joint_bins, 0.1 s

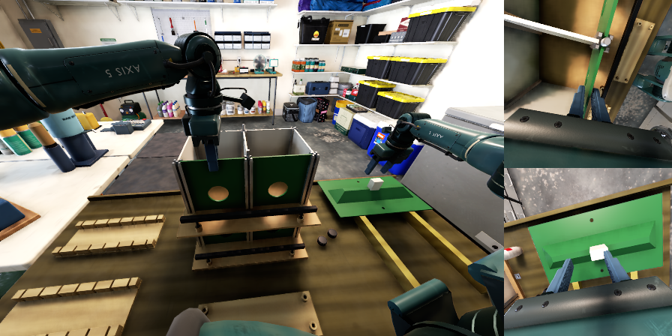R joints 95 71 -103 50 -82 76 -11, 471 -655 170, 16 -3 -99, -20 -98 0, 57. L joints 113 4 -92 74 -68 96 -31, 452 -42 342, 0 0 -100, -98 20 0, 14. Torso joints 488. Base. Head -18 35. Camera 113 -27 561, 78 -25 -58, -30 -95 0

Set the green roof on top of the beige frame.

124 127 129 123 131 124 125 132 128 128 128 128 128 128 128 31 128 128 128 128 128 128
